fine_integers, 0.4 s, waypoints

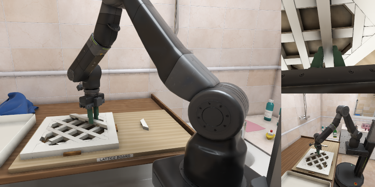R 539 269 864, 0 0 -100, 64 -77 0, 21. Base. Camera -267 312 1201, 92 -31 -26, -32 -95 1
53913,26906,86392,-29527,-10618,60,2109,0,0,0

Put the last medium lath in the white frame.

54154,26781,85736,-29532,-10607,58,0,9,7,0
